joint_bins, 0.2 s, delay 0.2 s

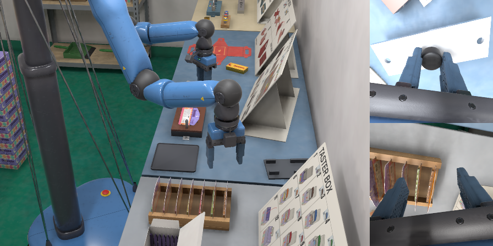R joints 62 24 87 0 -111 37, 307 -649 137, 0 0 -100, 99 -17 0, 77. L joints -37 26 74 0 -100 50, 493 -90 88, 0 0 -100, -24 97 0, 31. Torso joints 755. Base. Camera -206 -1621 965, 31 78 -54, 93 -38 -1

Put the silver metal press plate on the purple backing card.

128 128 128 128 128 128 209 120 129 133 128 122 108 64 128 128 128 128
